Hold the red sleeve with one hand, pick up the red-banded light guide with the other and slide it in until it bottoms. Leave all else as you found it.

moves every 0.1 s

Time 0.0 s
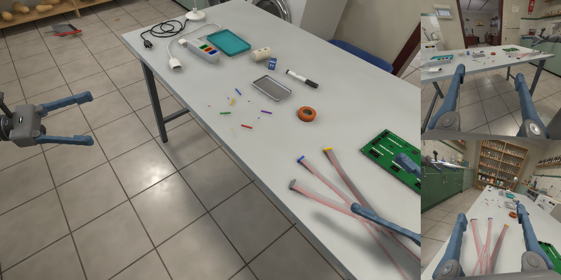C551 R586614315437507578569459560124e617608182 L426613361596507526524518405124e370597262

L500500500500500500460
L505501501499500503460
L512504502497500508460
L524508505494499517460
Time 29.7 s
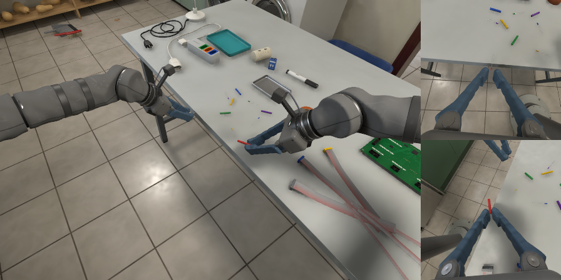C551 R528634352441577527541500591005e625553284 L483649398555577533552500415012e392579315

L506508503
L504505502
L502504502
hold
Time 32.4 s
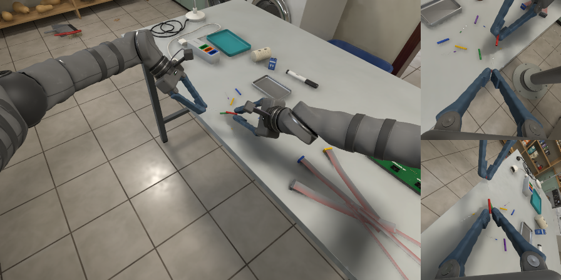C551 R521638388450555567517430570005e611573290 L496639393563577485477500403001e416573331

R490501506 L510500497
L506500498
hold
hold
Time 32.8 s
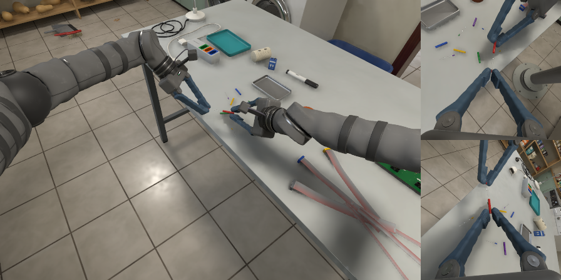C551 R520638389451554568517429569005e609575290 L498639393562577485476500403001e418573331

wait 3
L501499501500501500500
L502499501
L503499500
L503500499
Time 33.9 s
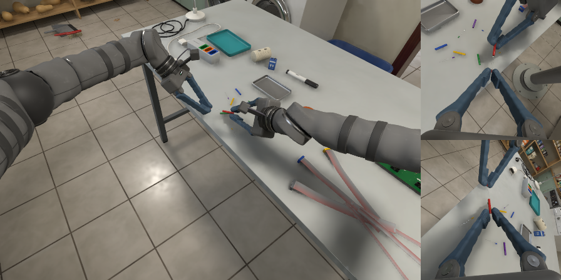C551 R519638389451554568517429569005e609575290 L500639393562577484475500403001e419573331

L504500499
L505500499
L506500498
L507500498
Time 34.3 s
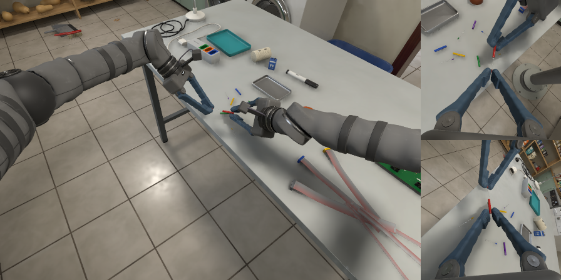C551 R520638389451554568517429569005e609575290 L501639392562577484475500403001e420573332

L507500498
L507500498
L507500498
L507500498
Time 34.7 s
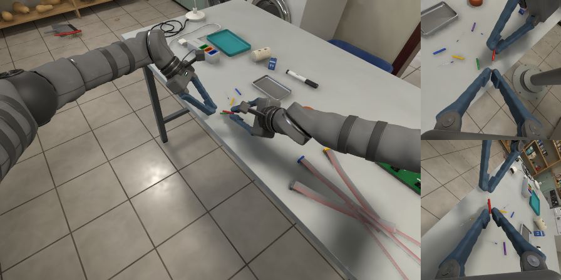C551 R520638389451554568517429569005e609575290 L503639392562577484475500403001e421573332

L507500498
L507500498
L507500498
L507500498
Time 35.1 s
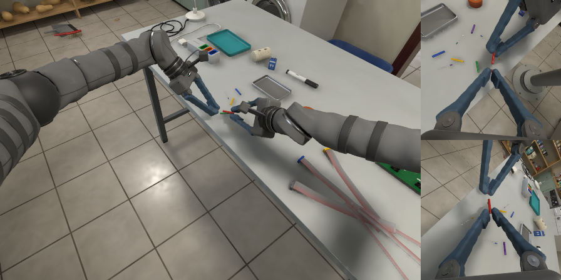C551 R520638389451554568517429569005e609575290 L506639391562577484475500403001e422573332

L507500498
L506500498
L505500499
L505500499
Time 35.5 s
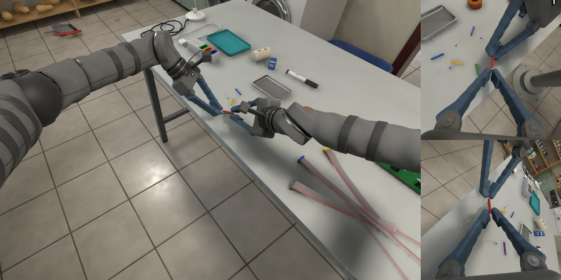C551 R520638389451554568517429569005e609575290 L508639390562577484475500403001e423573332

L504500499
L504500499
L504500499
L505500499
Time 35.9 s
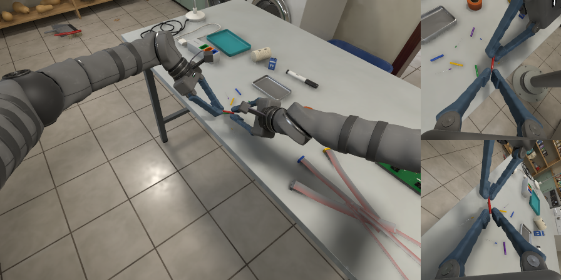C551 R520638389451555568517430569005e609575290 L509639390562577484475500403001e423574332

L505500498
R500500500 L500500500
hold
hold
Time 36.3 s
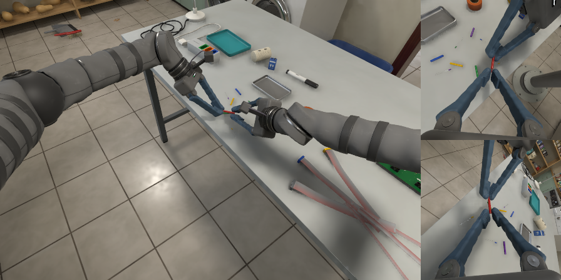C551 R520638389451554568517429569005e609575290 L509639390562577484475500403001e423574332

hold
hold
hold
L500500500500500500510
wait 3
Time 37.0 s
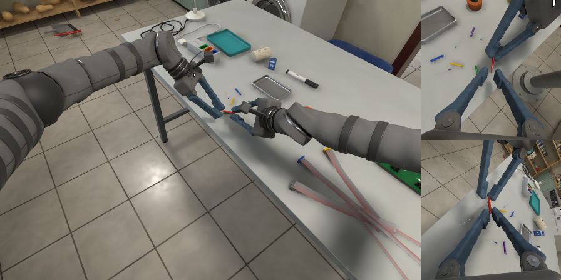C551 R520638389451554568517429569005e609575290 L509639390562577484475500403016e423574332

hold
L498500500
L495500501
L489499502
L484498503
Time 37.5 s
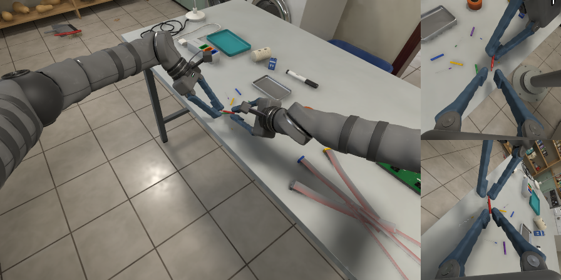C551 R520638389451554568517429569005e609575290 L508639391562577484475500403016e422573332

R500500500499500500500 L475496503
R501501500497501500500 L467492501500500500540
R501502500492501499500 L458487499500500500540
R502504500487502498500 L451483496500500500540
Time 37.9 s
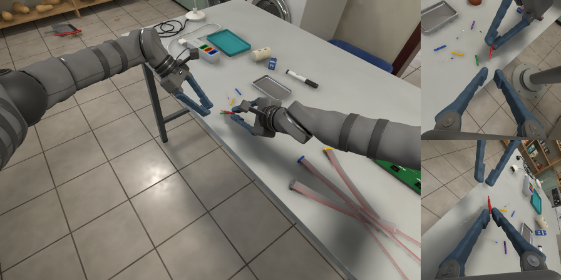C551 R520639389452557567518432571005e609573291 L498637391562577484475500403016e415572330

R504505501482503497500 L449481495499501500540
R508506502477504497500e478451526 L449481494499501500540
R509506502474504497500e474460523 L449480494499501500535
R508506501471504497500e471475520 L447480493
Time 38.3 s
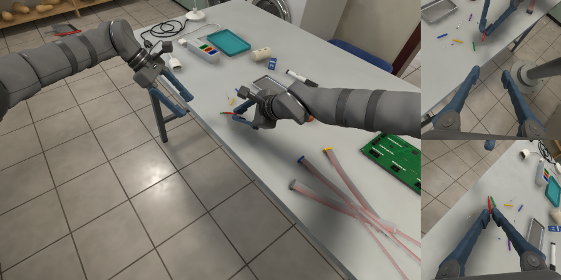C551 R523641390456572554519449584005e602559299 L480630389562577484475500403056e402568326

R506506499470504498500 L446479493500500500500
R504506498469504499500 L449480494
R504505498471504499500 L456483494
R503505498474503500500 L467487496
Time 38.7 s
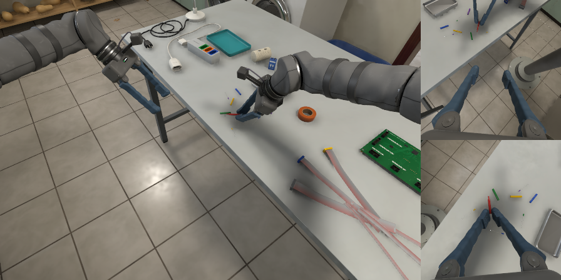C551 R525643390461588528522480595005e590557304 L463624386562577484475501403060e390563320

R502506499479503500500 L478492497
R501507499485502500500
R500508499 L495498499
R501507499
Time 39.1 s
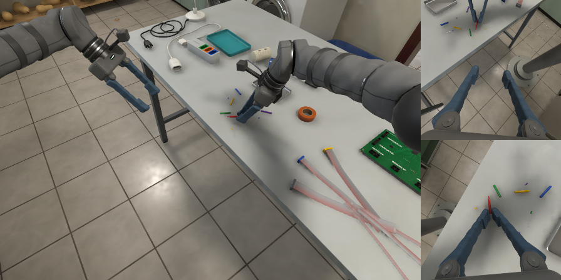C551 R525645390462592511525499597005e576560307 L458622385562577484475500403060e388562318

R501507500
R500506500499500500500
hold
R500502500
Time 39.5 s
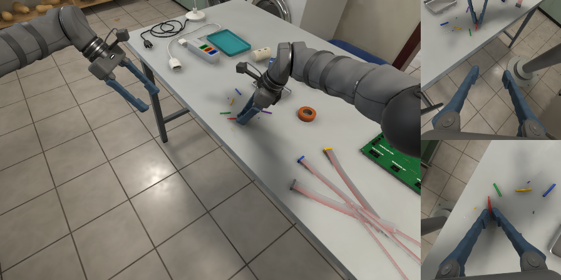C551 R526647390462592509525500597005e574562308 L458621385562577484475500403060e388561318

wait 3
R501500500500500500510
R500500500500500500507
R500500500
hold
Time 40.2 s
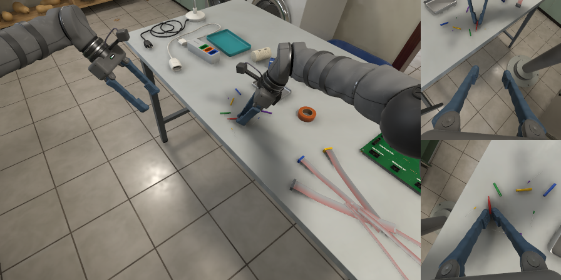C551 R526647390462592509525500597008e574562308 L458621385562577484475500403060e388562318

hold
hold
hold
R500498500
R500494500
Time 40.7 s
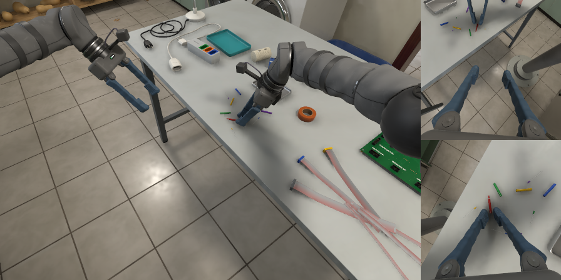C551 R526647390462592509525500597013e574562308 L458621385562577484475500403060e388562318

R502486497500500501500
R505478492501500502500
R510470484501500504500
R516463476502500506540
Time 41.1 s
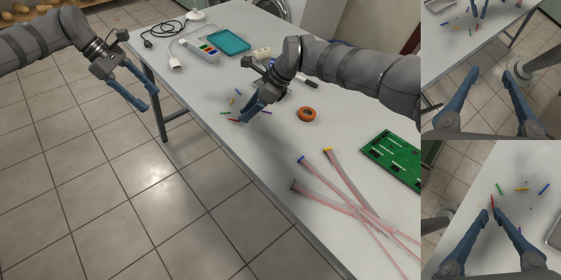C551 R528640387460591510525500597013e583557307 L458621385562577484475500403060e388562318

R520459468502500509540
R523456463502500510540
R523456462502500510540
R522458464502499510521
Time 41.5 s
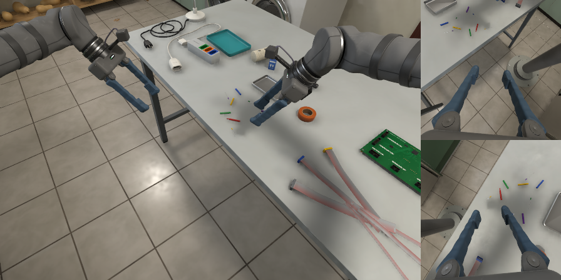C551 R536625375451586514525499597056e606548298 L458621385562577484475500403060e388562318

R518467471501499508500
R513475478501499506500
R507486487500499504500
hold
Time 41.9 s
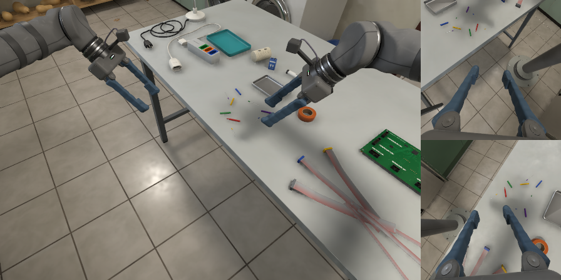C551 R540617369445582515525499597060e618545290 L458621385562577484475500403060e388562318

hold
hold
hold
hold
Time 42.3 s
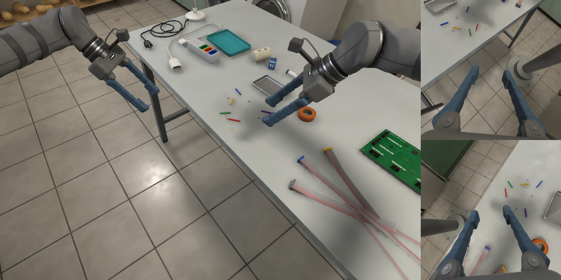C551 R540617368445582514524500597060e619545290 L458621385562577484475500403060e388562318

R500500500
hold
hold
hold
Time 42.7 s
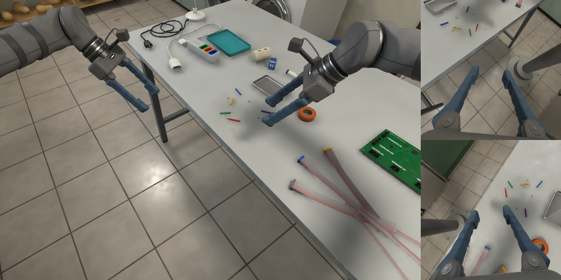C551 R540617368445582514524500597060e619545290 L458621385562577484475500403060e388561318

hold
hold
hold
hold
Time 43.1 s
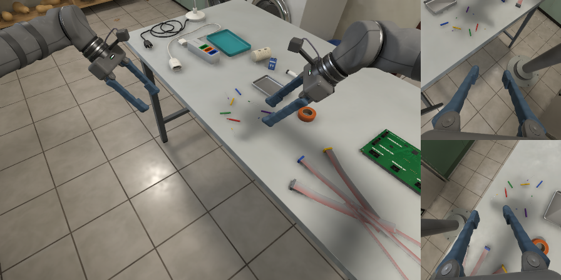C551 R540617368445582514524500597060e619545290 L458621385562577484475500403060e388561318

done
